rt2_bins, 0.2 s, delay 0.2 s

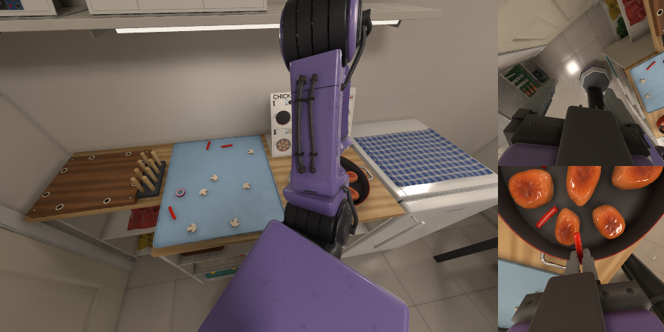R 112 -523 78, 1 1 -100, -97 24 -1, 11. L 492 320 405, 0 0 -100, 0 -100 0, 94. Base. Head -54 49. Camera 95 -63 612, 39 -54 -75, -81 -58 0

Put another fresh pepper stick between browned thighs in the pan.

0 127 128 126 128 128 128 234 128 128 128 128 128 128 0 128 128 128 128 128
